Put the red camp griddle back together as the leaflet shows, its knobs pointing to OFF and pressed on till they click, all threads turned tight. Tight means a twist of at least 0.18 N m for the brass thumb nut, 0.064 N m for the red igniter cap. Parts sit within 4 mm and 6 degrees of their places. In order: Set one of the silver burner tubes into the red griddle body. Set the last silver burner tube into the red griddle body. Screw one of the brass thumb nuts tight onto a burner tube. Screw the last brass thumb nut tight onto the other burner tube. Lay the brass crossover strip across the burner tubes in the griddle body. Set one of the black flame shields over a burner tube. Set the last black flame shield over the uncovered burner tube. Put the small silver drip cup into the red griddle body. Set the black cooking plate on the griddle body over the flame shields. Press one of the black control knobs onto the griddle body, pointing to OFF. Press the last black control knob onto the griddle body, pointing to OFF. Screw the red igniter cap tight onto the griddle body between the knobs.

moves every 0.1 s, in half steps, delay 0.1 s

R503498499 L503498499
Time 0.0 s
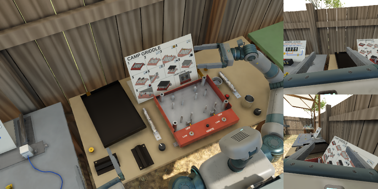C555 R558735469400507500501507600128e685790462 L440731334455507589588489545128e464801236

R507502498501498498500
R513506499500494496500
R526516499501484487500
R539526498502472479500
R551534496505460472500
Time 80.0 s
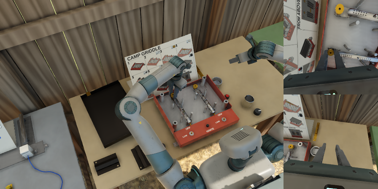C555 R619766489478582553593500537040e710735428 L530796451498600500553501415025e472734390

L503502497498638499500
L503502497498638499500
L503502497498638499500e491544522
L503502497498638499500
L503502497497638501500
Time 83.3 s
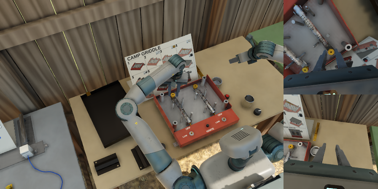C555 R619766489478582553593500537040e710735428 L531794451499600500400499495033e470741394

L499498497503388499500
L499498497501372498500e510464485
L499498497501360498500
L499498497501358498500
L499498497503360499500
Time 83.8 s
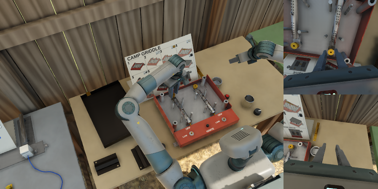C555 R619766489478582553593500537040e710735428 L531794451500600500433500425033e471736391

L499498497502364501500
L499498497502362501500
L499498497501360498500
L499498497503356499500e521460480
L499498497503356499500
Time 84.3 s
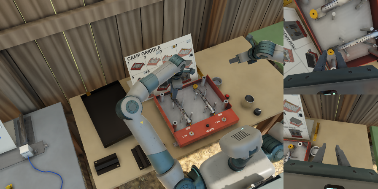C555 R619766489478582553593500537040e710735428 L531794451499600500536500407033e475727387

L499498497503354499500e532452478
L499498497503356499500
L499496497503354499500
L499498497501356498500e540452479
L499498497501354498500
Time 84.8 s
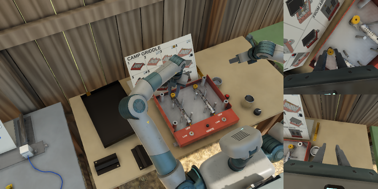C555 R619766489478582553593500537040e710735428 L531794451500600500599500484033e482717382

L499498497500356500500
L499498497502356501500
L499498497502356501500e559454480
L497498497502354501500
L497496497502354501500
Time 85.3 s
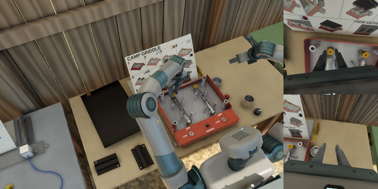C555 R619766489478582553593500537040e710735428 L531794451500600500564500576033e493706377

L499496497502354501500
L498498499502360501500
L498504499503378499500e542482497
L498512499503404499500e506502507
L499516497501440498500e482514512
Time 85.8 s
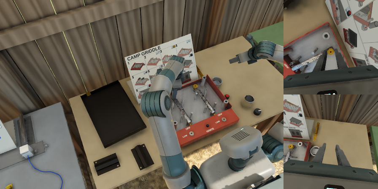C555 R619766489478582553593500537040e710735428 L531795451499600500477499597033e503700374

L497514497e477518515
Le484514513
L501512498500498500488
hold
hold
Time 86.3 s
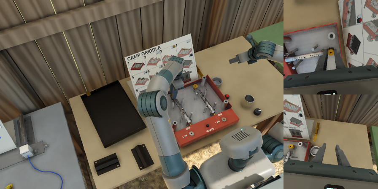C555 R619766489478582553593500537040e710735428 L530795451500600500464500593025e500702375

hold
hold
hold
L501510496500528500500e461528517
L501510496500556500500e429550528
L501510498500592500500e413564535
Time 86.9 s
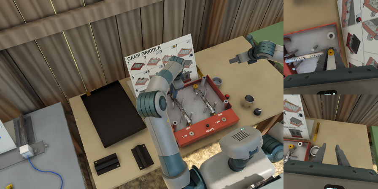C555 R619766489478582553593500537040e710735428 L530795451499600500475499597025e496704376

L501510498498616499500
L501510498498634499500
L501510498498642499500
L501510496498644499500
L501510496496644499500
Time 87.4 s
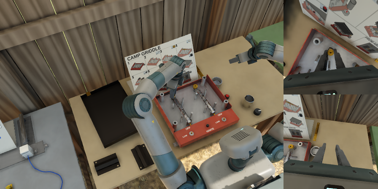C555 R619766489478582553593500537040e710735428 L530795451498600501559500581025e483716382

L501510496496644499500e459558529
L501510496496644499500e464556527
L501510496498644499500e468554526
L501510496498644499500e470556527
L501510496498644499500e472556528
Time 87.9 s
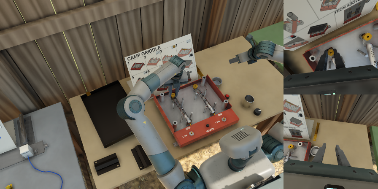C555 R619766489478582553593500537040e710735428 L531795451499600501600501503025e477723385

L501508496496644499500e477556527
L501508496496642499500e482546523
L501508498496638499500e486540520
L501508498498636499500e486540520
L501508498498638499500e485544522
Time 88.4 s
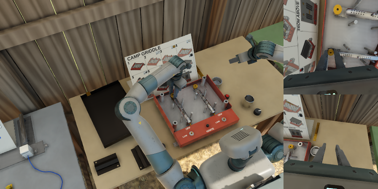C555 R619766489478582553593500537040e710735428 L531795451499600501550501413025e472733390

L501508498498642499500e487548523
L501508498497644501500e489550524
L501508498497644501500e489550524
L501508498497644501500e491548522
L501508498498644499500e490546520
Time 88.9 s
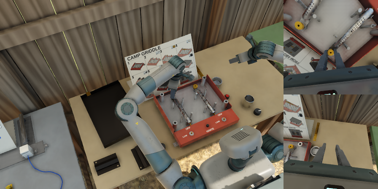C555 R619766489478582553593500537040e710735428 L531796451499600501463500407025e470740393

L501508498498646499500e494546521
L501508498498646499500e494546521
L501508498497644501500e497542520
L501508498497628501500e499518508
L501508498497606501500e501506503
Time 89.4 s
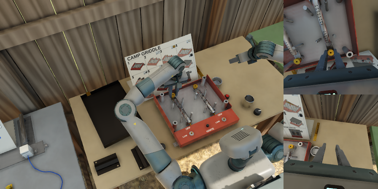C555 R619766489478582553593500537040e710735428 L530796451499600500401499490025e469748396

L501508498498572499500e500502500
hold
hold
hold
hold
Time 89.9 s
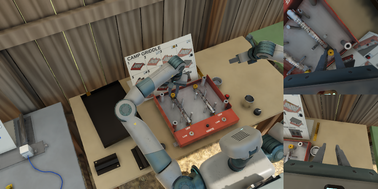C555 R619766489478582553593500537040e710735428 L530796451499600500402499520025e469747396

L499498497500500500500
hold
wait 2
L499498497500500500510
L499498497500500500508
hold
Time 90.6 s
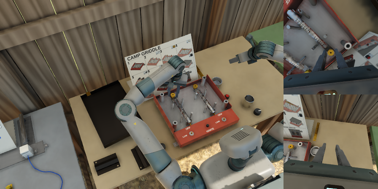C555 R619766489478582553593500537040e710735428 L530796451499600500402499520032e469747396

L501494498500496500500
L501488498500486500500
L501486498500462500500
L501490498501430498500
L499494497501410498500
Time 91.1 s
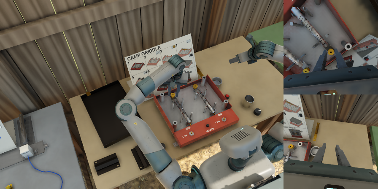C555 R619766489478582553593500537040e710735428 L531794451499600500400499502033e470745395

L499498497503404499500e502474488
L499498497502394501500
L499498497502376501500
L499498497501360498500e511462483
L499498497501350498500
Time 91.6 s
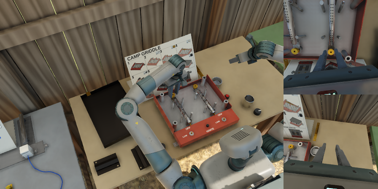C555 R619766489478582553593500537040e710735428 L531794451499600500429499429033e471739393

L499498497503348499500
L499498497503346499500e516456480
L499498497503348499500
L499498497503346499500e521452478
L499498497501346498500
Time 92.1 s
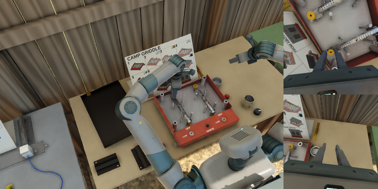C555 R619766489478582553593500537040e710735428 L531794451499600500519500402033e473731389

L499498497501346498500e528452479
L499498497503348499500
L499498497502348501500
L499498497502348501500e538448478
L499498497502346501500
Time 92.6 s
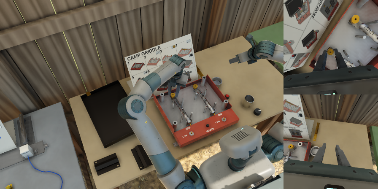C555 R619766489478582553593500537040e710735428 L531794451499600500596500472033e478721384

L499498497503346499500
L497498497503346499500e552450477
L497498497503348499500
L499498497502348501500
L499498497502348501500
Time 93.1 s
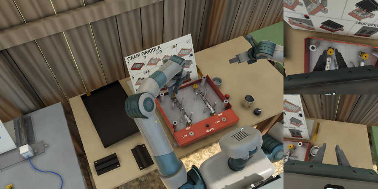C555 R619766489478582553593500537040e710735428 L531794451500600500560500580033e490708378

L499498497500346500500e576454482
L496502499503360499500e556468487
L498510499503382499500e523492500
L499518497502418501500e491512512
L499520497500454500500e478520517
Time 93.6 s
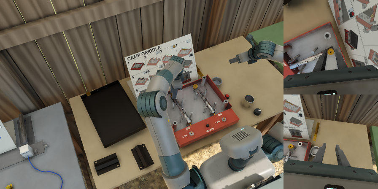C555 R619766489478582553593500537040e710735428 L531795451499600500472499596032e499702375

L501522498e481518516
L503522499500494500488
hold
hold
hold
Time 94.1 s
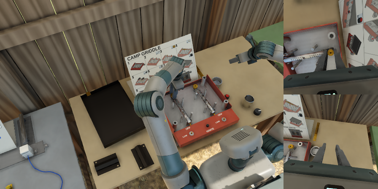C555 R619766489478582553593500537040e710735428 L531796451499600500463500593025e497704377

L499510497501506498500
L501510498500528500500e464528516
L501510498500556500500e449540521
L501510498498590499500
L501510498498618499500
L501510498498636499500
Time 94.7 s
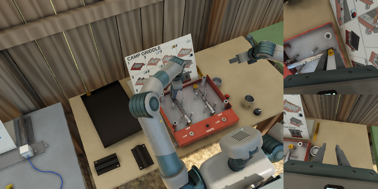C555 R619766489478582553593500537040e710735428 L531796451499600500487499599025e491708378

L501510498498644499500
L501510498498646499500
L501510498498646499500e454558529
L501510498496646499500e459556527
L501510498496646499500e464556527
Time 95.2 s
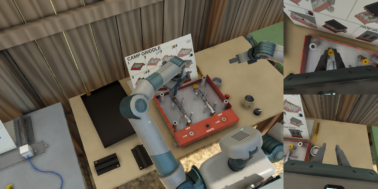C555 R619766489478582553593500537040e710735428 L531796451499600501581501558025e479720384

L501510498496646499500e466558528
L501510498498646499500e468558528
L501510498498646499500e472556528
L501510498498646499500e475556527
L501510498498642499500e483544521
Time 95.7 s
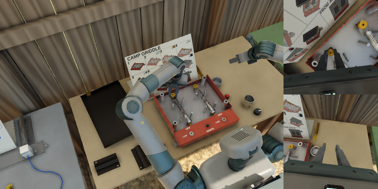C555 R619766489478582553593500537040e710735428 L530796451499600501592501461025e473730388

L501510498498638499500e486540518
L501510498498638499500e488540519
L501510498497642501500e487546523
L501510498497644501500e486550525
L501510498497646501500e488550525
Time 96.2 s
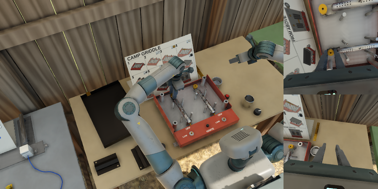C555 R619766489478582553593500537040e710735428 L530796451499600501519501402025e471737391

L501510498498646499500e489550524
L501510498498646499500e491548522
L501510498498646499500
L501510498497646501500
L501508498497646501500
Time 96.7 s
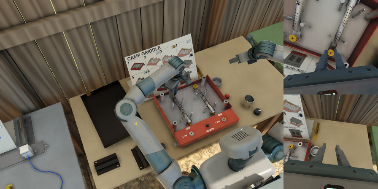C555 R619766489478582553593500537040e710735428 L530796451499600501426500432025e469745395

L501508498497646501500e498542521
L501508498498630499500e498526512
L501508498498608499500e499518508
L501508498498572499500
L501508498498540499500
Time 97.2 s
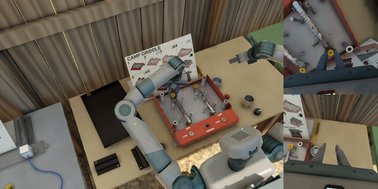C555 R619766489478582553593500537040e710735428 L530797451499600501401499516025e468749397

hold
hold
L501508498500504500500
hold
hold
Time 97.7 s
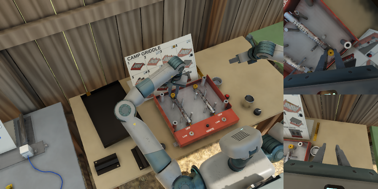C555 R619766489478582553593500537040e710735428 L530797451500600500404499527025e468750397

L499498497500500500500
hold
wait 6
L499498497500500500510
L499498497500500500508
hold
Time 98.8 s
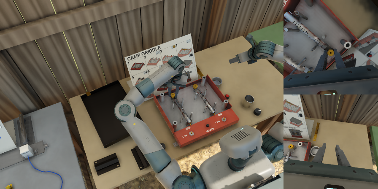C555 R619766489478582553593500537040e710735428 L530797451500600500404499526034e468750397

hold
L499498497
L501494498500492500500e504484495
L501488498500480500500e509466488
L501486498500450500500e508458484
L501490496500422500500e508462486
L499496497501406498500e505470487
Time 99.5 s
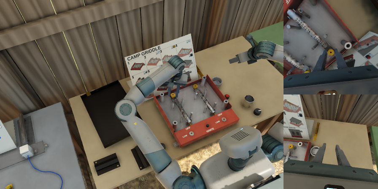C555 R619766489478582553593500537040e710735428 L531795451499600500401499510033e470744395

L499498497503400499500
L497500497503388499500
L499498497502370501500e510466485
L499498497501356498500
L499498497501348498500e515456482
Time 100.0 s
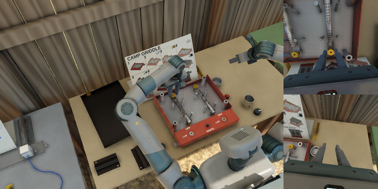C555 R619766489478582553593500537040e710735428 L531795451499600500423499436033e471737391

L499498497501354498500
L499498497502360501500
L499498497502362501500
L499498497503358499500
L505500498503352499500
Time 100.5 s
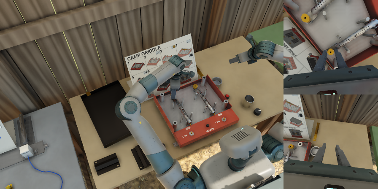C555 R618766489478582553593500537040e710735428 L530795451499600500515500401033e474729388

L503502499503348499500
L501500498503346499500
L501500498503344499500e532452478
L503502499503344499500
L499498497502344501500e544446474
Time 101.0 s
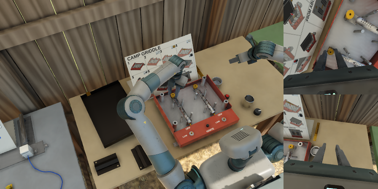C555 R619766489478582553593500537040e710735428 L531795451500600500594500467033e480719383

L497496497503346499500
L497496497503346499500e554446476
L499498497503346499500
L499498497502346501500
L499498497502344501500
